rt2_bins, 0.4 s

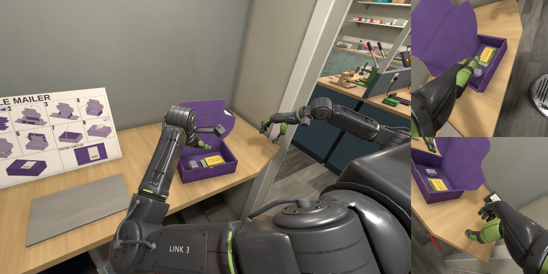R 509 -173 1001, 13 7 -99, 86 49 14, 51, tips 33 22 125, 21 90 125, 4 86 127, -12 83 122, -28 82 109. L 454 207 989, -20 5 -98, -80 56 20, 30, tips 56 -104 75, 27 -144 96, 4 -153 102, -17 -145 98, -39 -123 85. Base. Camera 8 404 1454, 73 -37 -58, -39 -91 10

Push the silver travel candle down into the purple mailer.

0 128 128 128 128 128 128 183 130 177 94 131 153 113 129 169 109 124 169 109 120 157 110 128 128 128 128 128 128 177 128 128 128 128 128 128 128 128 128 128 128 128 128 128 128 128 128 128
